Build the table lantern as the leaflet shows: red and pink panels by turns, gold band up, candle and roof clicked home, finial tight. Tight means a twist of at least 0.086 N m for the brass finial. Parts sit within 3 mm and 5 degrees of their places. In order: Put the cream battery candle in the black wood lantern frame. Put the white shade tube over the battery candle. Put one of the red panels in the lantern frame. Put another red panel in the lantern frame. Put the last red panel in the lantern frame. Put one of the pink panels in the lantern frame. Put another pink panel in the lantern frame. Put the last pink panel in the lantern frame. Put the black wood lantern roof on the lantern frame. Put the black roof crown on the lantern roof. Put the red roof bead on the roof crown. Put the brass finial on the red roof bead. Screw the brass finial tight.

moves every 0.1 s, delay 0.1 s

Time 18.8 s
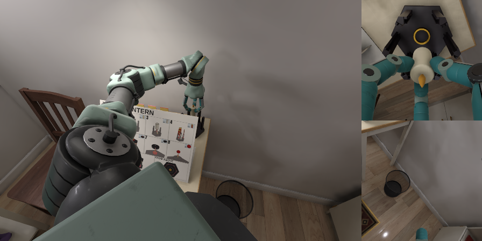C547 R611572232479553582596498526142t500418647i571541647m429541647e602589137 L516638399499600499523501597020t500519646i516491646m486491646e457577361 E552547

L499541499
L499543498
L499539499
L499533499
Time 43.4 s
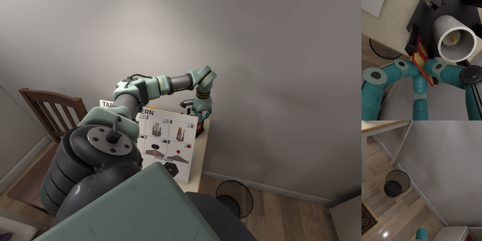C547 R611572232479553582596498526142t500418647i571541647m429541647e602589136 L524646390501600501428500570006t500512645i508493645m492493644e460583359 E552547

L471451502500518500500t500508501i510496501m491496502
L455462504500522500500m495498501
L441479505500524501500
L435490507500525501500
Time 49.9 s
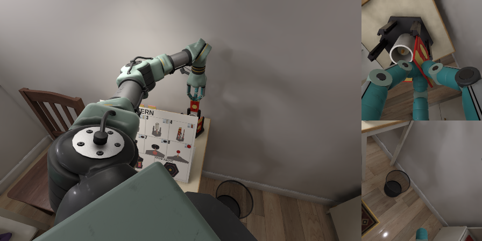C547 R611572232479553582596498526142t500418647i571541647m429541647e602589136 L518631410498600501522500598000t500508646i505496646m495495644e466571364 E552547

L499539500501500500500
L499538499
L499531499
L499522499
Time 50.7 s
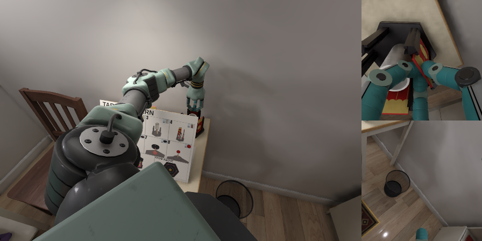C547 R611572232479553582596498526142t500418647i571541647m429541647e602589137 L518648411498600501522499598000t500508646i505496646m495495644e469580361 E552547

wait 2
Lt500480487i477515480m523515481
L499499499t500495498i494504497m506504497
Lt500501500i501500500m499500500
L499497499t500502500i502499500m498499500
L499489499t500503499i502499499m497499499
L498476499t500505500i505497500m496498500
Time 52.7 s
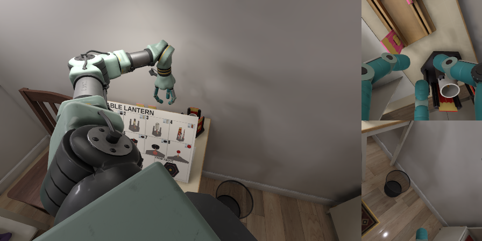C547 R611572232479553582596498526142t500418647i571541647m429541647e602589136 L480630406499600501522500598032t500524646i521488646m479488646e431562356 E552547

L433511491
L434513492500501499500
L435516492
L439519493
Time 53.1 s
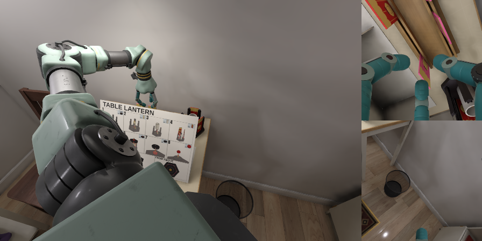C547 R611572232479553582596498526142t500418647i571541647m429541647e602589137 L459634404499600500523500597032t500524646i521488646m479488646e420551350 E552547

L451521494
L466521495
L482515497
L492508498
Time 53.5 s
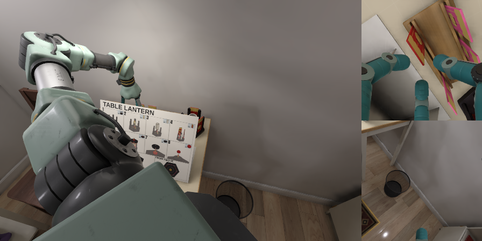C547 R612572232479553582596498526142t500418647i571541647m429541647e603589137 L442641403500600500523500597032t500524646i521488646m479488646e416546348 E552547

hold
hold
hold
hold
hold
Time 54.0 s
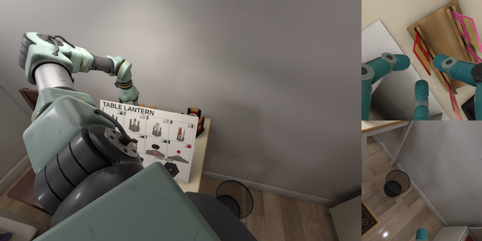C547 R611572232479553582596498526142t500418647i571541647m429541647e602589137 L440643402500600500523500597032t500524646i521488646m479488646e416546348 E552547

L500504498t500496500i497502500m504502500
L500510498499501499500
L500515497t500496500i497502500m504502500
L500516498t500496500i497502500m504502500
L500511498500500500500t500496500i497502500m504502500
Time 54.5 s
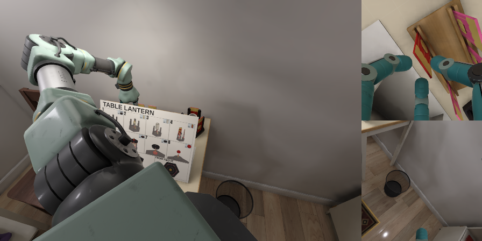C547 R611572232479553582596498526142t500418647i571541647m429541647e602589137 L440646402500600500524500597025t500520646i518489646m483490646e417548348 E552547

Lt500496500i497502500m504502500
Lt500496500i496502500m504503500
Lt500496500i496502500m504503500
Lt500496500i496502500m504503500
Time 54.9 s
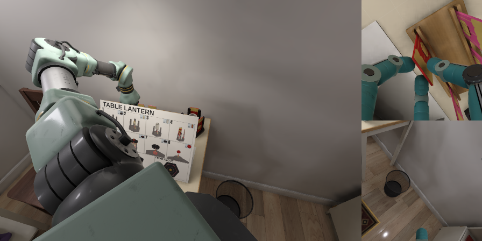C547 R611572232479553582596498526142t500418647i571541647m429541647e602589137 L440649402500600499524500597015t500515646i515491646m487492647e418550349 E552547

Lt500496500i496503500m504502500
L499494499t500496500i496503500m505502500
L499487499t500501500i496503500m501500500
L499473499t500501500i496503500
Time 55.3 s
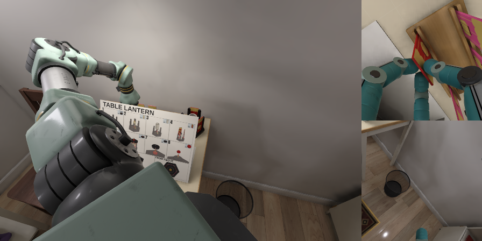C547 R611572232479553582596498526142t500418647i571541647m429541647e602589137 L440649402500600499524500597006t500511647i510494647m491494647e418550349 E552547

L501459499500502500500i497502500
L505445498500509500500t500486493i486508490m516510490
L512438497500516500500t500475485i474515477m529517477
L524440496500522500500t500469478i467520465m535521464
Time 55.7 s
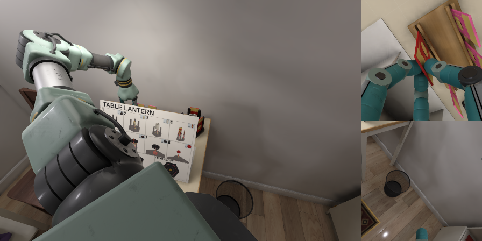C547 R611572232479553582596498526142t500418647i571541647m429541647e602589136 L440639402500600500526500597001t500511646i506496646m493495646e415543347 E552547

L537446495500524500500
L549456494500525500500i468519467m533520466
L556464493500525500500
L561472493500525500500
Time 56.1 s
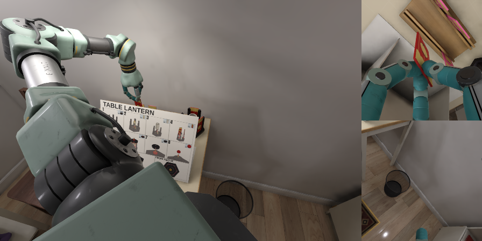C547 R612572232479553582596498526142t500418647i571541647m429541647e603589137 L450621401500600500549500587000t500509645i505497645m496496645e415538345 E552547

L564477492500525500500
L565482492500525499500
L566486492500524499500
L566491492500524499500
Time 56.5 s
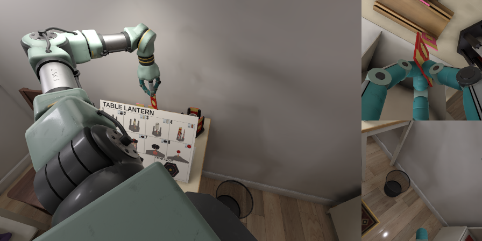C547 R611572232479553582596498526142t500418647i571541647m429541647e602589137 L470613399500600500572500570000t500509645i505497645m496496645e420548350 E552547

L567496491500524500500
L565505491500524500500
L560515492500524500500
L544525494500521500500
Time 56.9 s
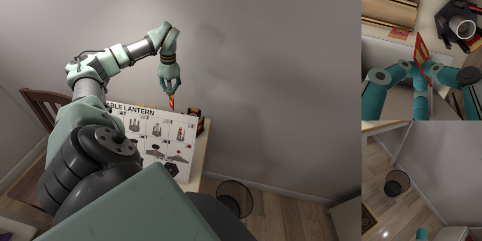C547 R611572232479553582596498526142t500418647i571541647m429541647e602589136 L492612397500600500588500548000t500509645i505497645m496496645e434565357 E552547

L527529496501517500500
L511523497501511500500
hold
hold
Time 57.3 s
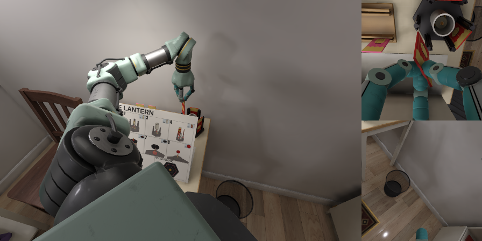C547 R611572232479553582596498526142t500418647i571541647m429541647e602589136 L503620395500600500596500529000t500509645i505497645m496496645e443571359 E552547

hold
hold
hold
L500502499500497500500
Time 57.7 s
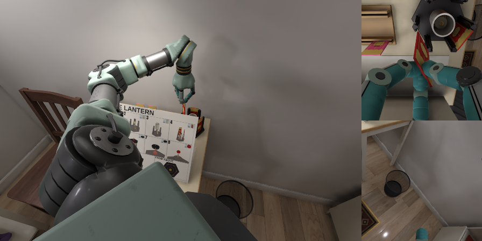C547 R611572232479553582596498526142t500418647i571541647m429541647e602589136 L503622395500600500596500527000t500509645i505497645m496496645e444572359 E552547

L500506500500494500500
L500510500500493501500
L499511500500494501500
L499511499
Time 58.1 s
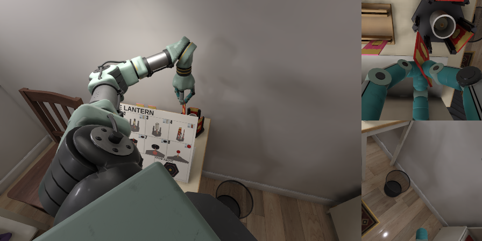C547 R611572232479553582596498526142t500418647i571541647m429541647e602589137 L504623396500600500595500532000t500509645i505497645m496496645e444573359 E552547

L499512499
L499518498
L500525499
L499533499
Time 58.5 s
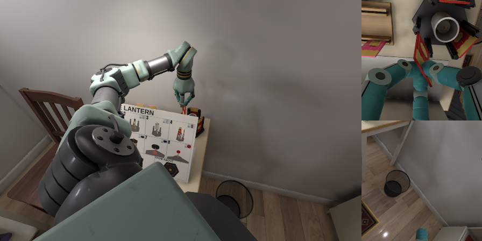C547 R611572232479553582596498526142t500418647i571541647m429541647e602589136 L504628396499600500594501535000t500509645i505497645m496496645e444575359 E552547

L500537499
L499539499
L500538499
L499531499
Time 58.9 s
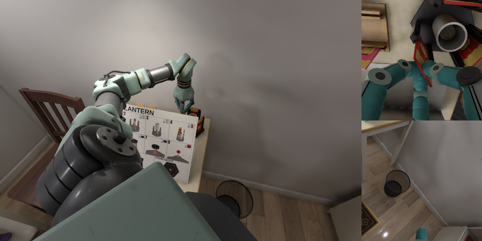C547 R611572232479553582596498526142t500418647i571541647m429541647e602589136 L504639396499600500594501535000t500509645i505497645m496496645e445580357 E552547

L500522498
L499512499
hold
hold
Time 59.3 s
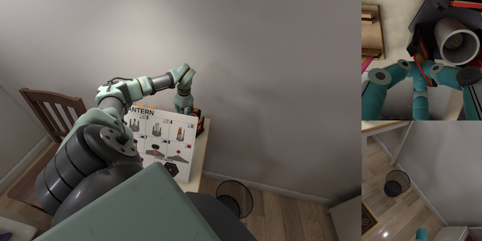C547 R611572232479553582596498526142t500418647i571541647m429541647e602589136 L504648395499600500594501535000t500509645i505496645m496496645e446585356 E552547

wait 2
L500500499t500478486i474515477m526517476
L500499499t500492496i490506494m510506494
Lt500501500i501500500m499500500
L500497499t500502500i501499500m498499500
L499487499t500503500i502499500m498499500
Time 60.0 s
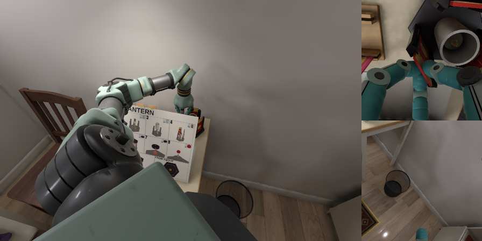C547 R611572232479553582596498526142t500418647i571541647m429541647e602589137 L504648396499600500594501535001t500510646i507495646m495494646e446585356 E552547

L499474499t500504499i503499499m497499499
L499460500500497499500t500513500i512494500m486494500
L497453499500494500500t500510501i514493500m484493500
L492456498500487500500t500507501i510495501m489496501
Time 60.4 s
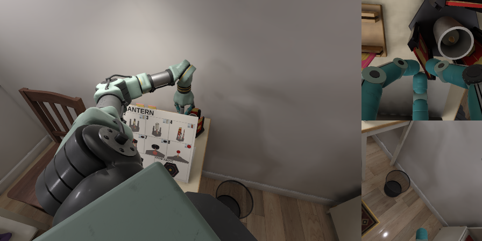C547 R611572232479553582596498526142t500418647i571541647m429541647e602589136 L504642395499600500594501535012t500516645i511493645m490492645e445581356 E552547

L484465498500482500500i504498501m496499501
L476479498500477500500
L469490498500476500500t500501500e476494493
L466499497500475500500
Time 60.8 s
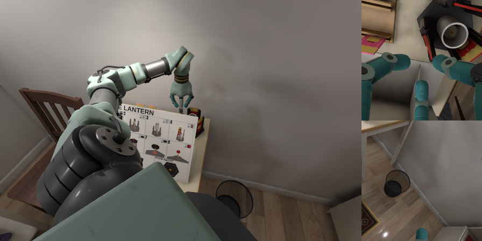C547 R611572232479553582596498526142t500418647i571541647m429541647e602589137 L500630396500600500586500550032t500523646i521488646m479488646e441575357 E552547

L465504497500475500500
L465507497500475500500
L466510497500475500500
L467512497500475500500
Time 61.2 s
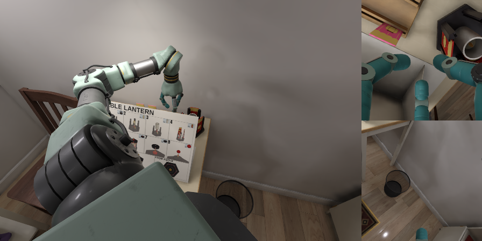C547 R611572232479553582596498526142t500418647i571541647m429541647e602588137 L489631395500600500569500572032t500524646i521488647m479488647e432573354 E552547

L468514497500475500500
L470517497500475500500e481498489
L473519498500475500500
L480522498500477500500
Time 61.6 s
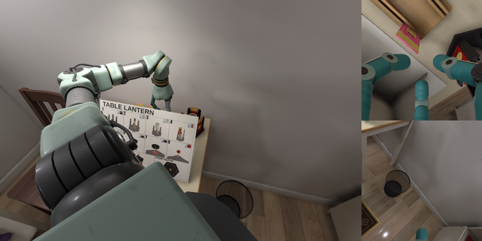C547 R611572232479553582596498526142t500418647i571541647m429541647e602588137 L479635394500600500547500588032t500524646i521488647m479488647e424570351 E552547

L487521498500480500500
L493516498500487500500
hold
hold
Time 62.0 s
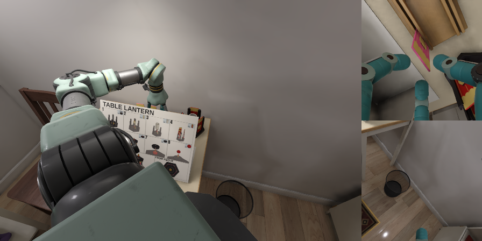C547 R611572232479553582596498526142t500418647i571541647m429541647e602588137 L474643394500600499525500597032t500524646i521488647m479488647e422573348 E552547

hold
hold
L499504498501500500500t500496500i496502500m504502500
L498510497
L498515497t500496500i496503500m504502500
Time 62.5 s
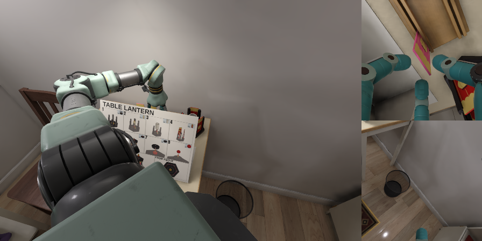C547 R611572232479553582596498526142t500418647i571541647m429541647e602588137 L474644394500600500523500597028t500522646i519489647m481489647e422574348 E552547

L499515498t500496500i496503500m504503500
Lt500496500i496503500m504503500
L500505499t500496500i495502500m504503500
Lt500496500i495502500m505502500
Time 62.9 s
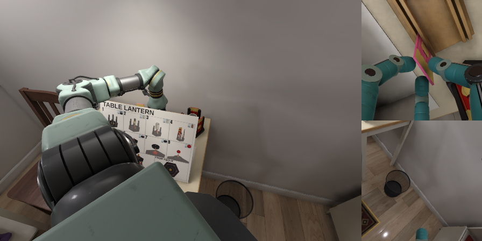C547 R611572232479553582596498526142t500418647i571541647m429541647e602588137 L474649394500600500523500597017t500517646i514492647m485492647e422577347 E552547

Lt500496500i495502500m505502500
Lt500496500i495503500m505502500
L499497499t500496500i495503500m505503500
L499493499t500496501i495503500m505503500
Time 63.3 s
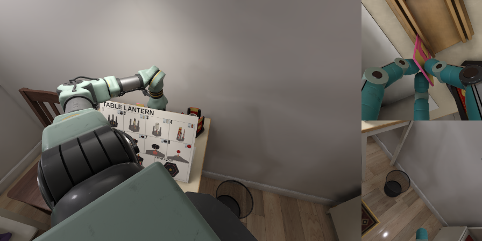C547 R611572232479553582596498526142t500418647i571541647m429541647e602588137 L474649394500600500523500597006t500512646i509495647m491494647e422578347 E552547

L499486498t500501500i499501499m505503499
L500471498t500488494i485509490m514509490
L502456498t500477484i472517476m527516476
L508443497t500469477i464521463m534520463e498467508
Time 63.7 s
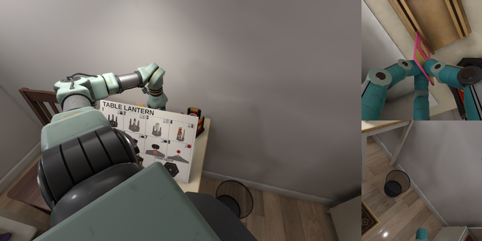C547 R611572232479553582596498526142t500418647i571541647m429541647e602588137 L474644394500600500523500597000t500511647i506496646m495497646e422575347 E552547

L516437495m533520465e504470510
L525444493t500471479m533520465e512486511
L532455492i466520465
L537466491500501500500
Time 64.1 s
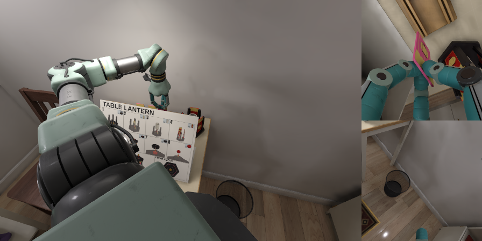C547 R611572232479553582596498526142t500418647i571541647m429541647e602588137 L479626393500600501523499597000t500509645i505497646m496497645e422565350 E552547

L547473490
L556476489
L564483488e555517520
L567491488e556510519
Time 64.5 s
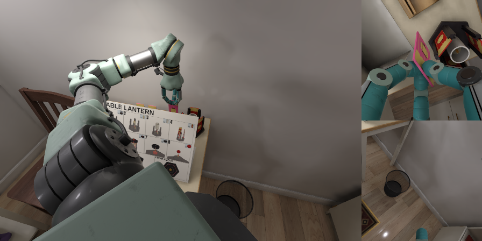C547 R611572232479553582596498526142t500418647i571541647m429541647e602588137 L494618390500600500524500597000t500509645i505497646m496497645e432569355 E552547

L555504489e545506514
L538515492e531506508
L519516495e516506503
hold
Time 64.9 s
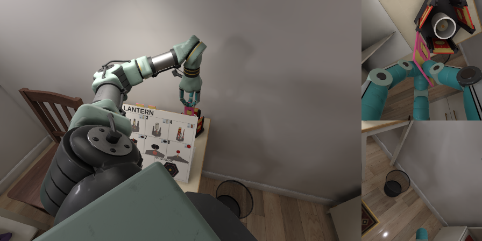C547 R611572232479553582596498526142t500418647i571541647m429541647e602589137 L511620387499600500524500597000t500509645i505497646m496497645e446572360 E552547

L501503499
L499500499500500499500
hold
hold
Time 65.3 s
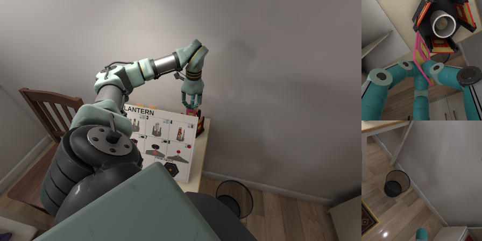C547 R611572232479553582596498526142t500418647i571541647m429541647e602589136 L513622387500600501524500597000t500509645i505497646m496497645e448573360 E552547

L500502500499500499500
L500506500498500499500
L500509500
L500511500498500500500
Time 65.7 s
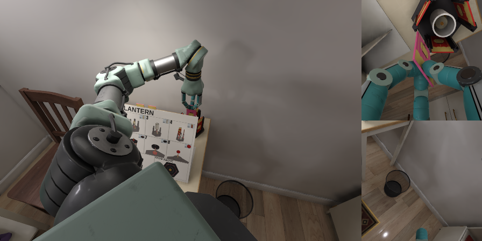C547 R611572232479553582596498526142t500418647i571541647m429541647e602589137 L513623387501600499524501597000t500509645i505497646m496497645e448574360 E552547

L499511500
L499512500
L499518499
L499526499
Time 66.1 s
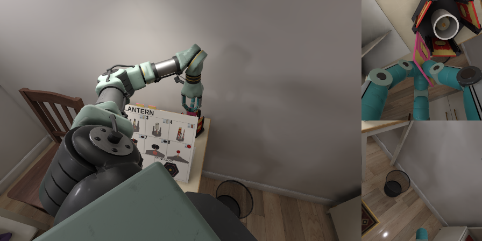C547 R611572232479553582596498526142t500418647i571541647m429541647e602589136 L513627387501600498524502597000t500509645i505497646m496497645e448576359 E552547

L499533498
L499538499
L500539499
L500538499
